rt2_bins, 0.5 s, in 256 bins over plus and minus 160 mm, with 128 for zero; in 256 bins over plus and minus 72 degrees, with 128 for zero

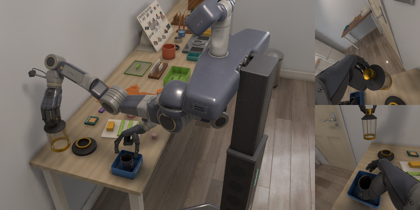R 361 166 898, -14 61 -78, 97 22 0, 72, tips 15 3 124, 24 90 126, 6 91 126, -10 41 64, -22 40 58. L 628 297 1075, -1 0 -100, 40 -92 -1, 31, tips 16 -23 124, 22 -70 126, 4 -69 125, -12 -62 122, -27 -64 109. Base. Camera -313 935 1882, 44 -68 -59, -85 -52 -4

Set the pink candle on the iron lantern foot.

0 158 68 145 135 129 99 62 128 128 128 128 128 128 128 128 128 128 128 129 128 128 129 128 128 128 128 128 128 212 128 128 128 128 128 128 128 128 128 128 128 128 128 128 128 128 128 128
